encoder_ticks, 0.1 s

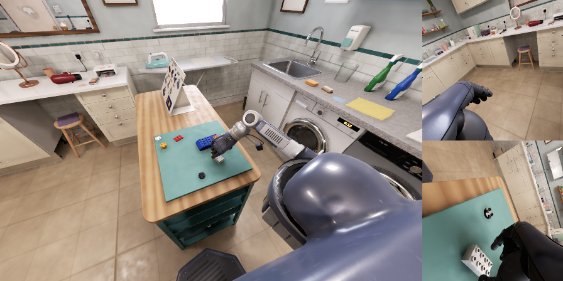R joints 83 62 -83 91 101 -77 -102, 447 -314 55, 40 4 -91, -10 100 0, 29, tips 15 16 124, 15 77 125, 6 43 74, -10 40 66, -21 39 60. L joints -37 -58 133 139 96 -90 27, 233 389 246, 35 -17 -92, -79 -58 -19, 96, tips 15 12 123, 21 -106 124, 4 -106 125, -13 -107 122, -28 -104 102. Torso joints 589. Base. Head -33 45. Camera 99 -45 592, 59 -38 -71, -55 -84 0
2992,2754,1105,3082,3193,1172,893,29,15,16,124,15,77,125,6,43,74,-10,40,66,-21,39,60,1632,1393,3557,3628,3140,1030,2352,96,15,12,123,21,-106,124,4,-106,125,-13,-107,122,-28,-104,102,589,0,0,2048,1670,2563

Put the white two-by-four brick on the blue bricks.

2989,2747,1101,3072,3187,1175,886,24,15,21,124,15,73,125,6,43,74,-10,40,66,-21,39,59,1632,1393,3557,3628,3140,1030,2352,96,15,12,123,21,-106,124,4,-106,125,-13,-107,122,-28,-104,102,589,0,0,2048,1670,2563
